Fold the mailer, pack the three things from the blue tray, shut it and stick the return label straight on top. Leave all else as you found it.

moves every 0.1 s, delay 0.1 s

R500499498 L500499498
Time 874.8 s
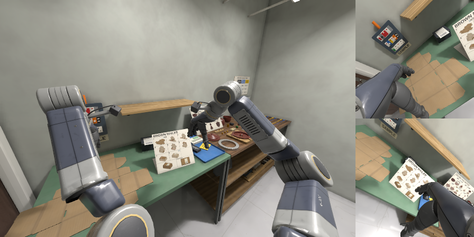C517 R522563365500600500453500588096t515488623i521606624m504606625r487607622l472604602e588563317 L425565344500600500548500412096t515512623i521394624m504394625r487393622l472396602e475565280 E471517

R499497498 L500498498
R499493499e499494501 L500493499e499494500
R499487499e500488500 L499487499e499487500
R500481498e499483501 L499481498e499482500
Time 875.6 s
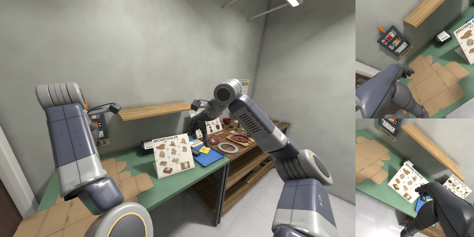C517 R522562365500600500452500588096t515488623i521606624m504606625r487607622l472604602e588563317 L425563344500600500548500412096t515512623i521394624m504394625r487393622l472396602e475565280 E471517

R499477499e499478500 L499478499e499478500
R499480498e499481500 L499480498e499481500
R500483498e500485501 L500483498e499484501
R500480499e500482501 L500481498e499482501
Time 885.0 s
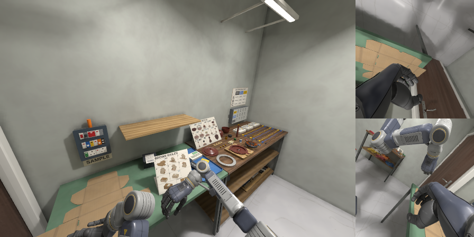C517 R494641342464591478422458454030t515524624i521570625m504569625r488570622l472572609e569625306 L423617308401505488498403477030t515475624i521431625m504430625r488430622l472428609e472632251 E471517

L505498515503514503500e472508501
L502500515502514502500e470506502
L502502513500515501500e469506501
L504506511498515501500e470505499
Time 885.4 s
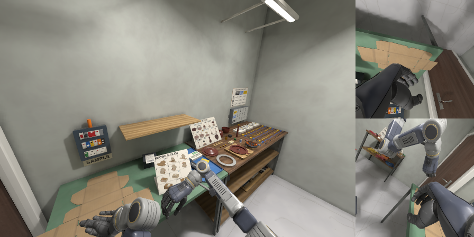C517 R494641342464591478422458454030t515524624i521570625m504569625r488570622l472572609e569625306 L426616317401499512498404471030t515475624i521431625m504430625r488430622l472428609e460636251 E471517

L506511509497515501500e470504497
L507516506495516500500e471504495
L509520503493516499500e472504494
L510524501491516498500e472503493
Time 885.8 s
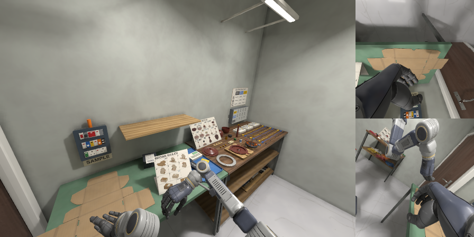C517 R494641342464591478422458454030t515524624i521570625m504569625r488570622l472572609e569625306 L429621322405499532493403477030t515475624i521431625m504430625r488430622l472428609e447638249 E471517

L509528499491515495500e471502492
L506529497493513490500e470500491
L502526497496510484500e470498491
L498520499500505478500e470496493
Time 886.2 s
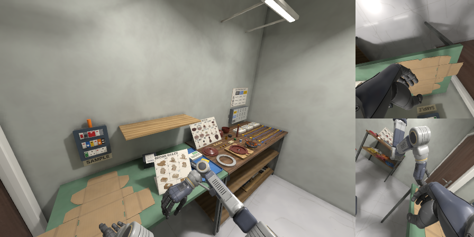C517 R494641342464591478422458454030t515524624i521570625m504569625r488570622l472572609e569625306 L433633323415511552482402492030t515475624i521431625m504430625r488430622l472428609e435639246 E471517

L495512501503500474500e470494495
L493503501505497473500e471493495
L492496500507495472500e471492493
L493491498507494472500e472491491
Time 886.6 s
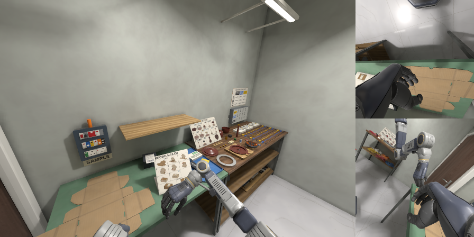C517 R494641342464591478422458454030t515524624i521570625m504569625r488570622l472572609e570625306 L432640323427541555444418488030t515475624i521431625m504430625r488430622l472428609e422637243 E471517

L495487496506493472500e473491490
L497485493506493472500e473490487
L498483490505494473500e474491484
L499481488504494474500e476491482
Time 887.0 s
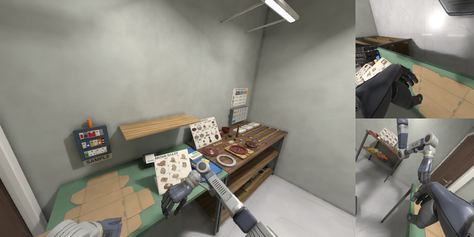C517 R494641342464591478422458454030t515524624i521570625m504569625r488570622l472572609e570625306 L431636322441562553420445476030t515475624i521431625m504430625r488430622l472428609e410633238 E471517

L500481485503494475500e477491481
L501481482502495476500e478491478
L502483480500495476500e480491475
L501486479499495477500e483491472
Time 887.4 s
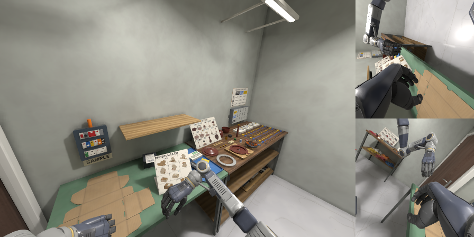C517 R494641342464591478422458454030t515524624i521570625m504569625r488570622l472572609e570625306 L431629316464578551408479467030t515475624i521431625m504430625r488430622l472428609e400629230 E471517

L500491478498494480500e487494471
L499496479497495482500e491495471
L498502480496495484500e494496471
L496506482495495486500e497498471
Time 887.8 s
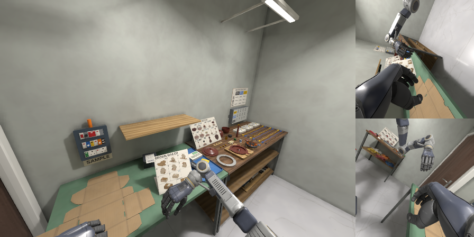C517 R494641342464591478422458454030t515524624i521570625m504569625r488570622l472572609e570625307 L432625306488588546410509458030t515475624i521431625m504430625r488430622l472428609e394626217 E471517

L495509483495495488500e500499472
L495512484496494489500e503500473
L496513485496494490500e504501474
L497513487496495490500e504500477
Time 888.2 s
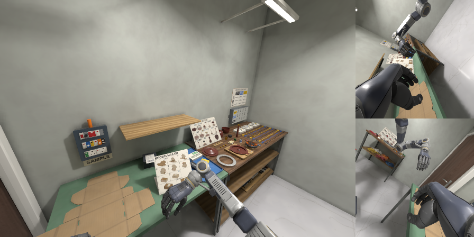C517 R494641342464591478422458454030t515524624i521570625m504569625r488570622l472572609e570625307 L431630298501592539416522450030t515475624i521431625m504430625r488430622l472428609e394626204 E471517

L497512488496495491500e506500479
L497511488497495492500e507501480
L497510489497495492500e507501481
L498509490497495492500e507501483
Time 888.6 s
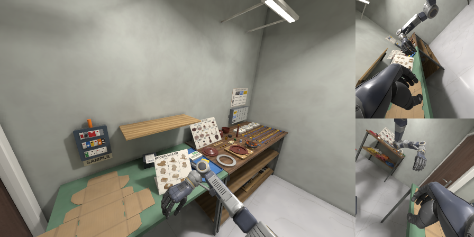C517 R494641342464591478422458454030t515524624i521570625m504569625r488570622l472572609e570625307 L430636293510593535424530442030t515475624i521431625m504430625r488430622l472428609e397627194 E471517

L499508491498495493500e507501485
L500507492499495493500e507501486
L500506493499496493500e507500488
L500505493499496494500e507500490
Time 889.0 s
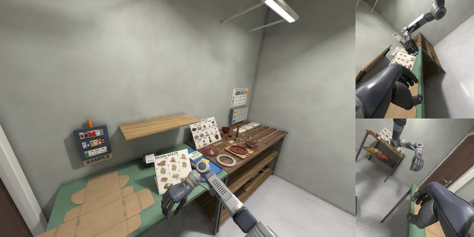C517 R494641342464591478422458454030t515524624i521570625m504569625r488570622l472572609e570625307 L429639290518593533433536436030t515475624i521431625m504430625r488430622l472428609e400627187 E471517

L500505494499496495500e506500491
L500504495499497496500e505500493
L500503495499498496500e504500494
L500502496499498496500e504501495
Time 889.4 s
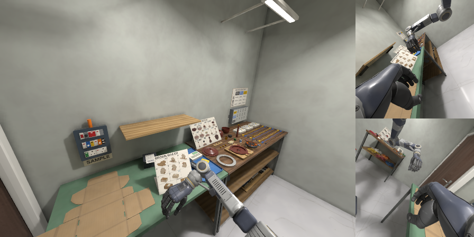C517 R494641342464591478422458453030t515524624i521570625m504569625r488570622l472572609e570625307 L429641288524592533439540432030t515475624i521431625m504430625r488430622l472428609e403627182 E471517

L500501497500498497500e503501496
L500501498500498498500
L500501498
hold
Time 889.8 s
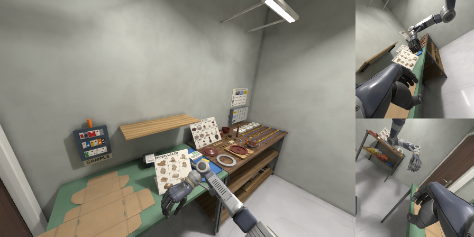C517 R494641342464591478422458454030t515524624i521570625m504569625r488570622l472572609e570625307 L429642287527591533443542430030t515475624i521431625m504430625r488430622l472428609e405627180 E471517

hold
hold
hold
L501499499
L502499499
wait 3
